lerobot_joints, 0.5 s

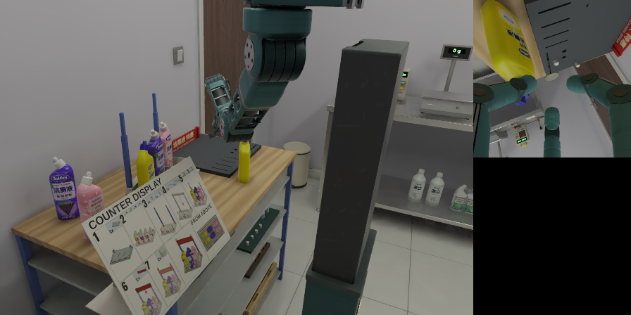R joints 46 41 71 -22 -111 -8, 438 -485 236, 25 -65 -72, 69 -40 60, 39, tips 0 -28 152, 24 14 153, -24 14 152. Torso joints 833. Base. Camera -188 693 718, 41 -82 -41, -89 -46 2
{"j1.pos": 46.1, "j2.pos": 40.5, "j3.pos": 71.1, "j4.pos": -21.7, "j5.pos": -110.6, "j6.pos": -7.6, "grip.pos": 27, "thumb_x.pos": 0.0, "thumb_y.pos": -28.5, "thumb_z.pos": 152.4, "index_x.pos": 23.8, "index_y.pos": 13.7, "index_z.pos": 152.7, "middle_x.pos": -24.3, "middle_y.pos": 14.0, "middle_z.pos": 152.4, "t1.pos": 833.0, "forward.pos": 0.0, "left.pos": 0.0, "turn_left.pos": 0.0}

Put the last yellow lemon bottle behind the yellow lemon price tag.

{"j1.pos": 51.4, "j2.pos": 47.6, "j3.pos": 59.2, "j4.pos": -27.1, "j5.pos": -112.7, "j6.pos": -19.3, "grip.pos": 27, "thumb_x.pos": 0.0, "thumb_y.pos": -28.1, "thumb_z.pos": 152.9, "index_x.pos": 24.2, "index_y.pos": 13.8, "index_z.pos": 152.8, "middle_x.pos": -24.7, "middle_y.pos": 14.1, "middle_z.pos": 152.5, "t1.pos": 832.9, "forward.pos": -0.1, "left.pos": 0.0, "turn_left.pos": 0.0}
